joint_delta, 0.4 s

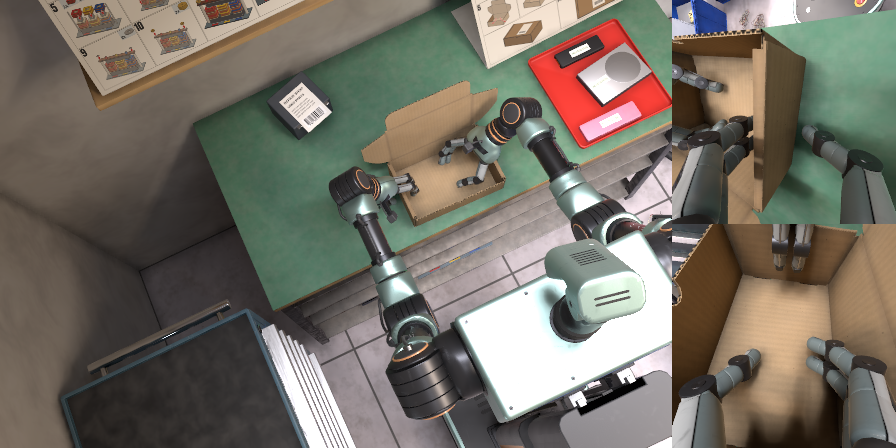R joints 20 -2 67 41 -87 -10, 525 -60 843, 0 68 -73, 99 11 10, 50, tips 0 -34 145, 12 33 147, -12 32 146. L joints 19 -6 77 22 -95 -85, 521 84 860, 0 -47 -88, 0 88 -47, 39, tips 0 29 145, 12 -27 147, -12 -28 147. Torso joints 801. Base. Camera -19 261 2571, 30 0 -95, -41 -90 -13

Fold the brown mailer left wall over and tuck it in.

R502501485501504497501t500501500i500500500m500504502 L509506558536439533510t500505500i500495500m500495500
